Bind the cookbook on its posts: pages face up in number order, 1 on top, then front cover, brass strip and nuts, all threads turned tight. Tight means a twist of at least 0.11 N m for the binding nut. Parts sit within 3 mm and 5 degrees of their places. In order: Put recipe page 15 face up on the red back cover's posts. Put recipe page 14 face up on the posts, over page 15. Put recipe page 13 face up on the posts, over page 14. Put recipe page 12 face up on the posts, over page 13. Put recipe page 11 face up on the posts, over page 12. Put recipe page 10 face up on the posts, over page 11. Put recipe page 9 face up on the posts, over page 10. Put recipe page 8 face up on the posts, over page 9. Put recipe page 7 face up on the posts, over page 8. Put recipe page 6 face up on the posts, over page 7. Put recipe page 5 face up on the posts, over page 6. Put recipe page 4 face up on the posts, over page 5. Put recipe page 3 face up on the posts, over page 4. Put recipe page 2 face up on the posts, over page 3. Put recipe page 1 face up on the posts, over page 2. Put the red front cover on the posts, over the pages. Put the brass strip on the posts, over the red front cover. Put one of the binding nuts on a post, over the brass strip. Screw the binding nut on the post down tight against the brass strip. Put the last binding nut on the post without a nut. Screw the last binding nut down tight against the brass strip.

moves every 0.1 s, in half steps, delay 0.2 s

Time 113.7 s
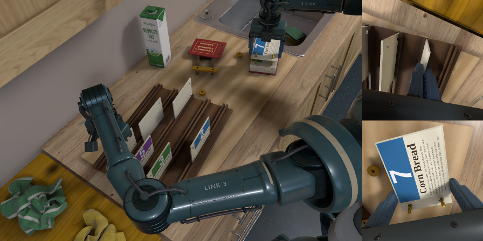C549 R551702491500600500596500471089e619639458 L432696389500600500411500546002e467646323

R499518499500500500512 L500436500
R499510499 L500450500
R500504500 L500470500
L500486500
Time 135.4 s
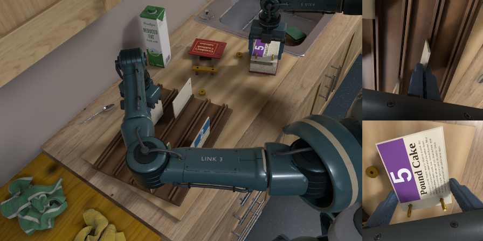C549 R551704491499600500596501471089e618639458 L451693419500600500413500549002e466644345

L501484499
hold
L500500500
R500500500
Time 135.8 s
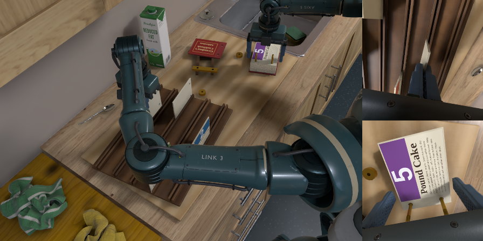C549 R551706491499600500596501471101e618640458 L451685419500600500413500549002e466642346

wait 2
R499494499499498501500 L500488500
R498486496497494503500 L501472501500502500500
R496474493495490506500 L504452501503510497500
R494464489493486510500 L509444503505520494500
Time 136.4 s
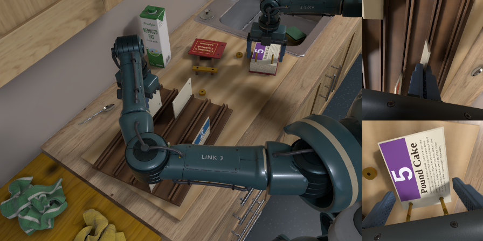C549 R551705491499600500596501471101e618640458 L451684419500600500413500549002e466641346

R491458483492484512500 L511452505508528491500e501482499
R490458482492482512500 L516472507510532493500
R488464478492482512500 L519488509511534491500
R485468475493482513500 L523496511513536493500
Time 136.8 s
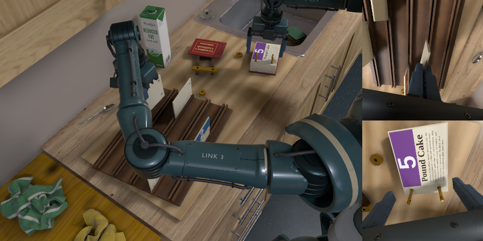C549 R550698489493600495598506481101e621637459 L453673419505600504421501561002e466638347

R485474472493482513500 L529498513513534493500
R483474468493482513500 L533498515514534491500
R481474465493482513500 L537498516515534492500
R479472461493482513500 L542496517515534495500
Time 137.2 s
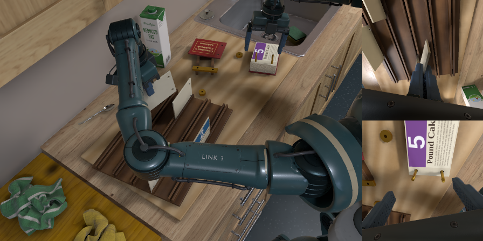C549 R547691483484598488599515494101e624635459 L458671422512599511440499580002e466639346

R479470458495482514500 L546498518515534495500
R477468457495482514500 L549498521517534494500
R477466457495484514500 L552496521518534495500
R476466455496484516500 L553496522520534497500e500502500
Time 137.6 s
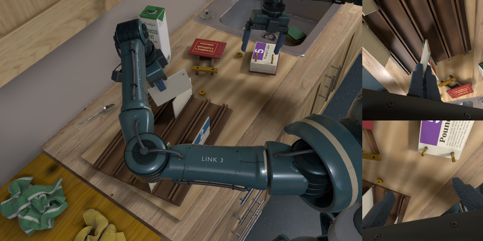C549 R542684475476595481596525507101e626635460 L467671426521596518462491592002e466640345

R479466455496484516500 L553496522518532498500e500502503
R477466454495482517500 L553496522518532498500e500506506
R477468457496482516500 L553496522520532497500e502508504
R477468457496484516500 L553496522521532498500e500506506
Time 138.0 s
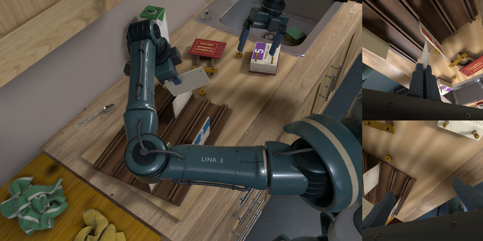C549 R537677465469591475591536518101e627634460 L479670431529593525487478597002e466641346

R479466458498484517500 L552496521523532499500
R480470462498484517500 L550496520523530499500
R481474465498484517500 L546496518523530499500
R482478467498484517500 L539496517523530502500
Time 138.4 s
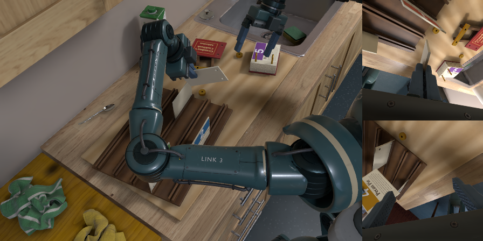C549 R532669454460586467582549530101e627634460 L492669436538587532513461591002e466644347

R481484468498486517500 L534496516523528502500
R478492468498486517500 L533496515524528501500
R474502467499486518500 L530496512526528502500
R471512467499486518500 L524498509527528503500
